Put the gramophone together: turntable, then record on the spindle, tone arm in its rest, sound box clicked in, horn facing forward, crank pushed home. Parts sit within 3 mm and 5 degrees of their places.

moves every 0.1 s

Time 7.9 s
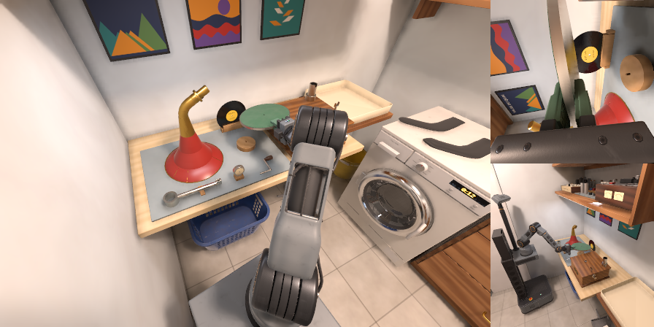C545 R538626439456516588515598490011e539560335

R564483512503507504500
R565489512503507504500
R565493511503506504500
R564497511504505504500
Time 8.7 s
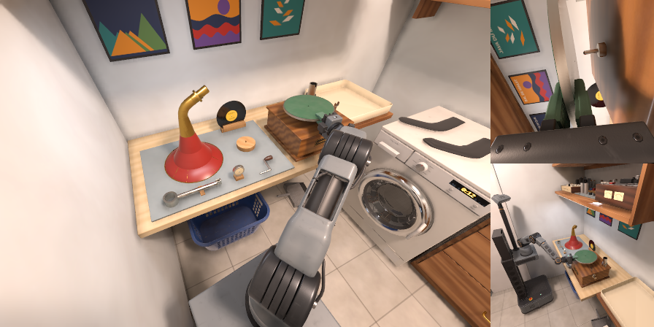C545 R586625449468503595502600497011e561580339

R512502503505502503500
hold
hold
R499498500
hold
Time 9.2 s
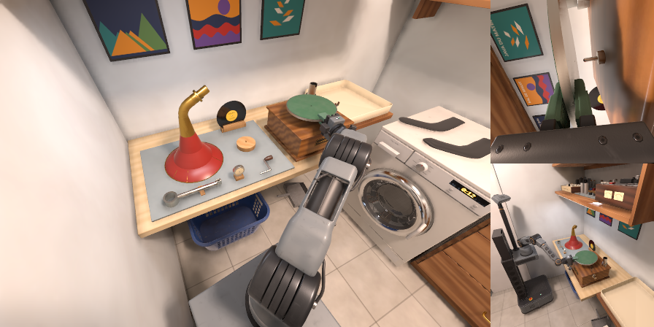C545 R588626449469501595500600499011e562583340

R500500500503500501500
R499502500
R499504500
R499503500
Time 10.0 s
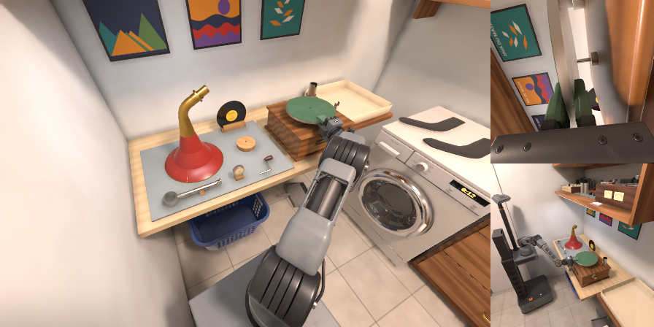C545 R588629450469500595500600500011e563585341

R500500499
R501500498
R502500498
R502500498
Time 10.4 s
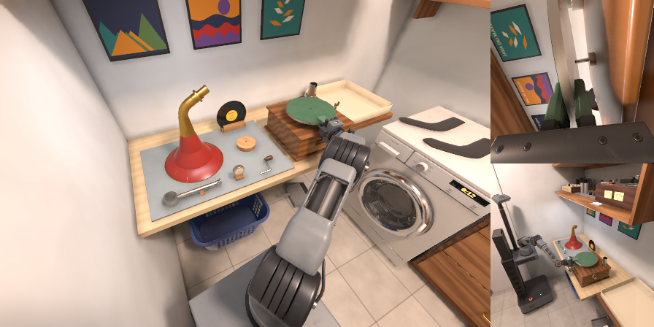C545 R588630449469500595500600500011e563586341

R500501499
R499502500
R498503501
R499503500
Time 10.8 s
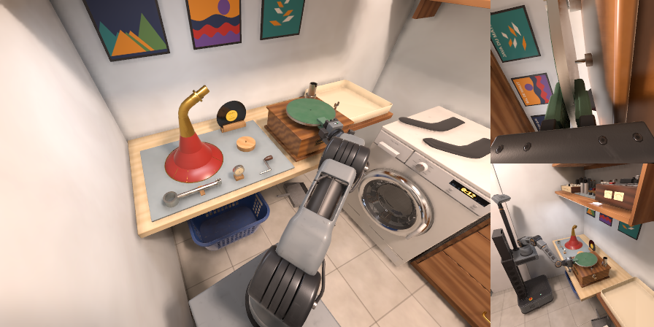C545 R588631449470500595500600500011e563587342

R499504500
R499504500
R499503500
R499503500
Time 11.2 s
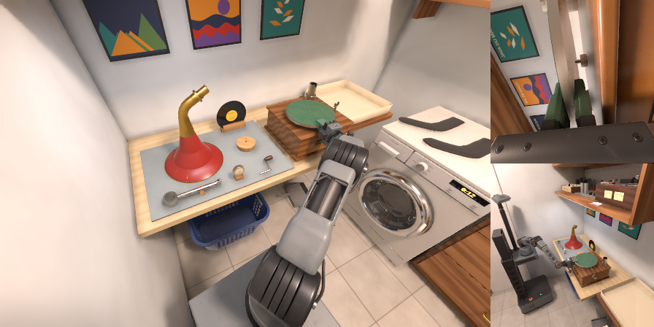C545 R588634449470500595500600500011e564588342

R499504500
R499504501
hold
hold
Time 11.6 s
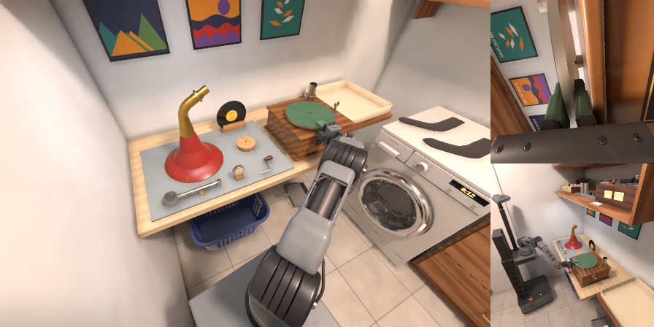C545 R588635449470500595500600500011e564589342

R500499500
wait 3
R499500500500500500510
R499500500500500500506
hold
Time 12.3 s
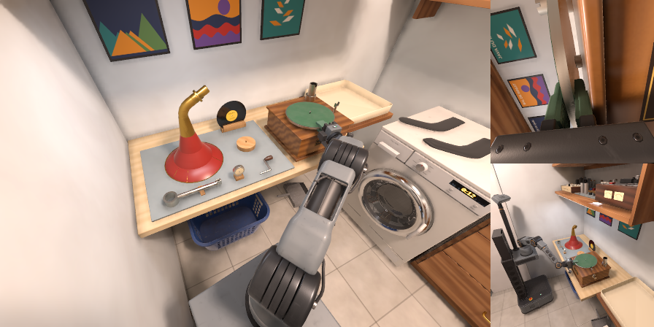C545 R589636449470502595500600498011e564588342

hold
hold
R501501496
R503500490
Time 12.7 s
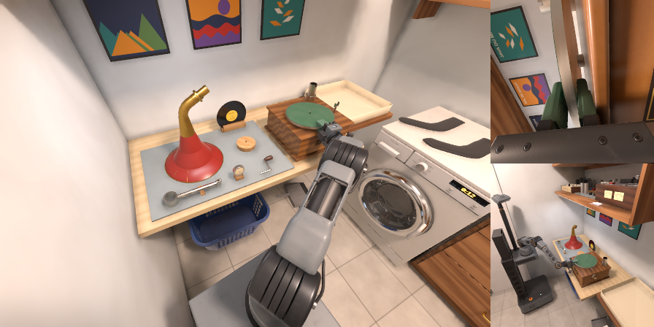C545 R588635449470500595500600500016e564588342

R506500482
R508499475501500500508
R501495471502496498500
R489488469504491494500
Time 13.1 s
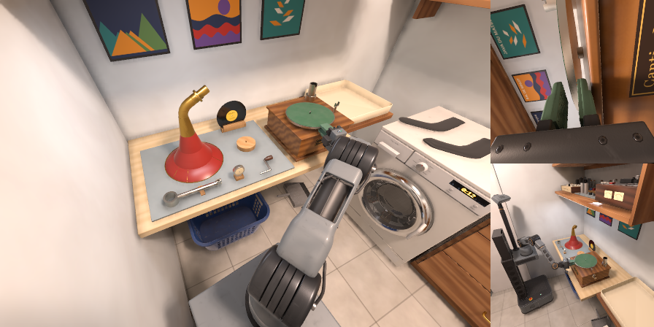C545 R590634439468499595501600501019e566583338

R470483472507483489500
R451482475509476484500
R439486480511473481500
R435491483513471480500
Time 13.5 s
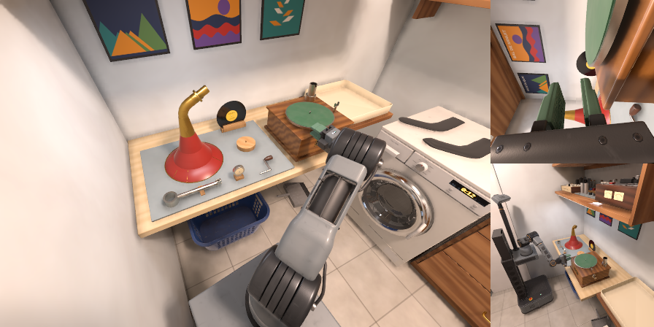C545 R572627429441498581519597516025e563574335

R434497486513471479500
R434500487514471479500
R433500487515471479500
R434501487515471479500
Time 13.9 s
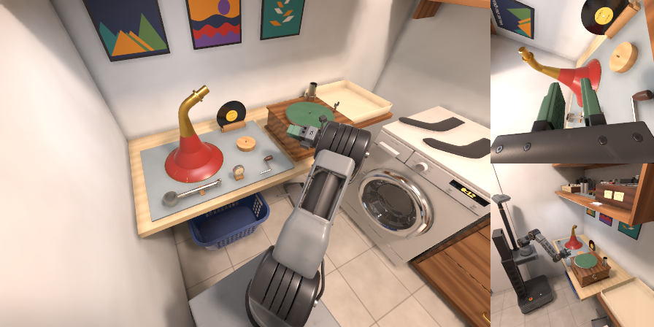C545 R545626423414507551534582546025e555572338

R435502487516471479500
R436502486516471480500
R437501485516471481500
R439500484517470481500
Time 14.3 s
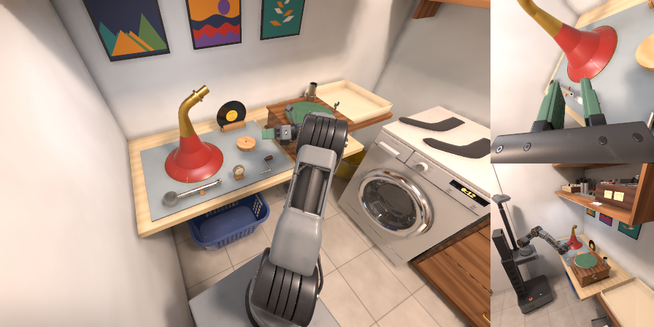C545 R518627417405526516528558576025e543568341

R440501484517470480500
R441501484517471481500
R442501485518471482500
R443501486518471482500
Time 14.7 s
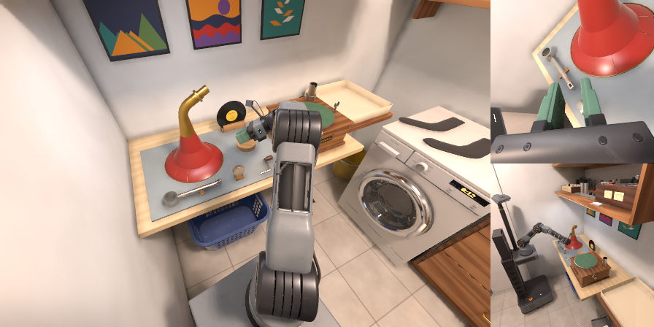C545 R493627410415551485502531595025e528565341

R443501488518471482500
R444502488518471483500
R446502489518473484500
R450501490517475486500
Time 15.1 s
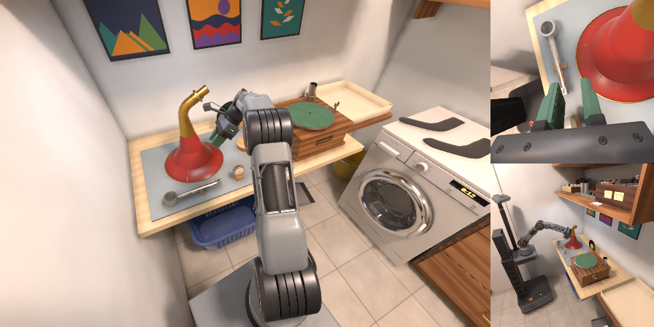C545 R469628405442576472466509594025e512564340

R461500492514480489500
R474500494510487493500
R487500497505493496500
hold
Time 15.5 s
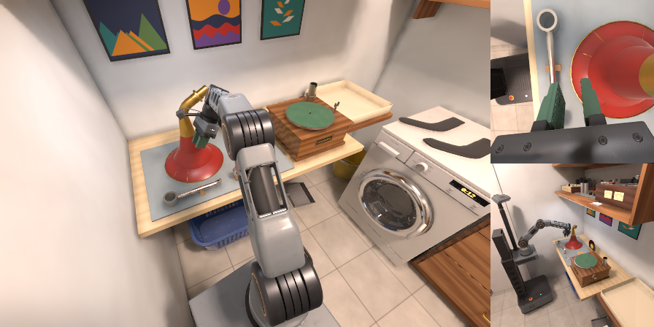C545 R457628402458587473447500585025e504564338

R500500500500500500500
hold
hold
B494500505
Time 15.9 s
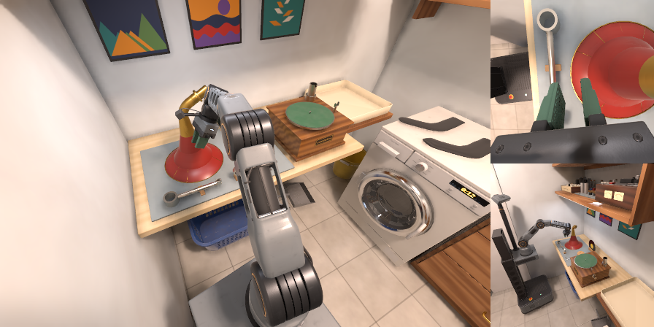C545 R457628402458587473447500585025e504564338

B483500515
B469499529
R500498498 B457498541
B447498550
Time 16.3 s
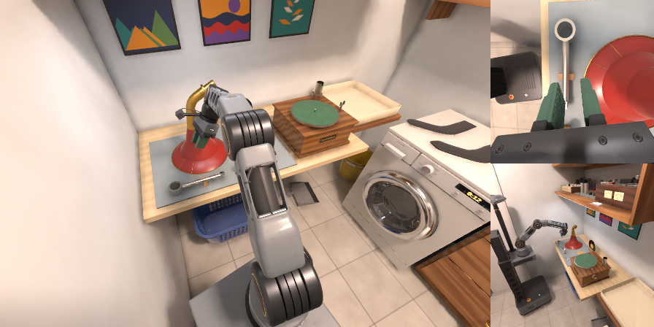C545 R457628402458586473447500585025e504564335

B440497553
R500500499 B437497556
B438497556
R500500500 B443497551
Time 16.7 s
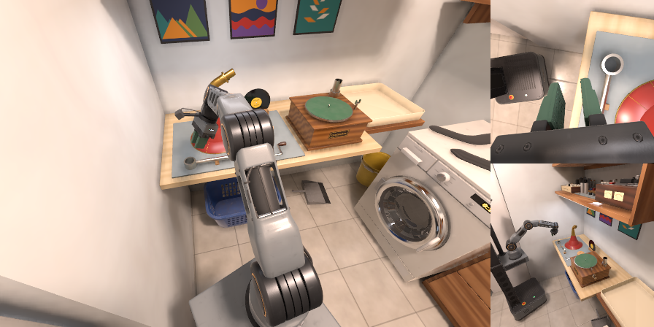C545 R456628402458587473447500585025e504564335

B451498544
B462499533
R501501502 B475499521
hold
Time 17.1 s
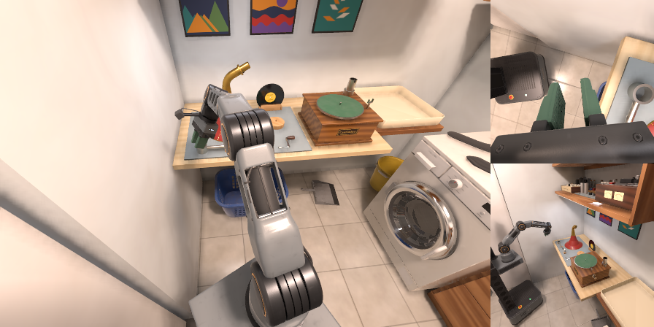C545 R456628402458587473447500585025e503564338

R500501502 B498500497
B501500487
B500500478
R502499500 B500500469
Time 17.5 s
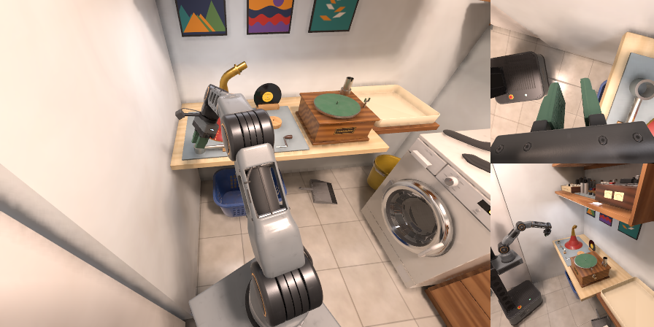C545 R457628403458587473447500585025e504564338

B500500461
B501500454
B501500447
B500500440
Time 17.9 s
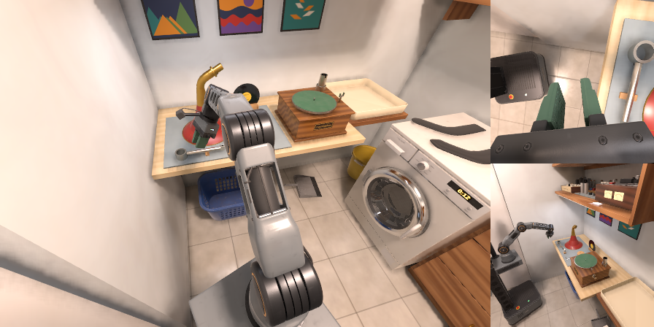C545 R457628403458587473447500585025e504564338

B500500434
R501499500 B500500428
B500500424
R501500501 B500500420
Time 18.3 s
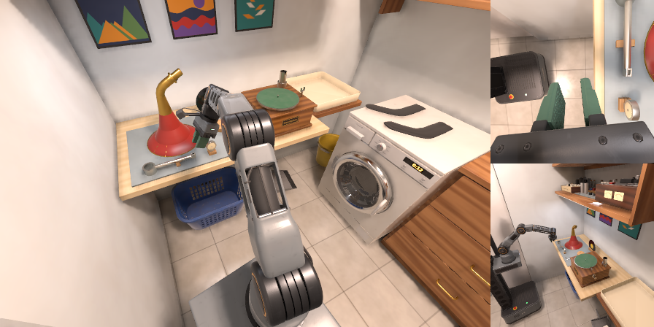C545 R457628403458587473447500585025e506564339

R501500500 B500500417
B500500415
B500500415
B500500415
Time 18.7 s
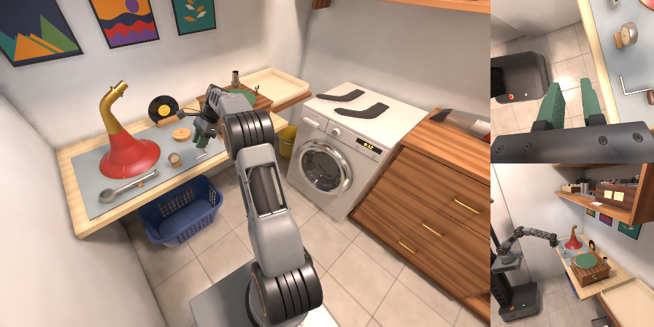C545 R457628403458586473447500585025e504564338

B500500417
B500500419
B500499422
B500499425
